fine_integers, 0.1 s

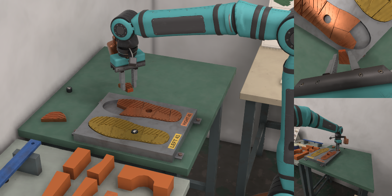R 658 26 81, 0 0 -100, 58 81 0, 31. Camera -86 1304 930, 40 -76 -52, -89 -46 -1
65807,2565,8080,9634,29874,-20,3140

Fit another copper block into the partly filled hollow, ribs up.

65745,7961,8778,16646,26627,-41,0
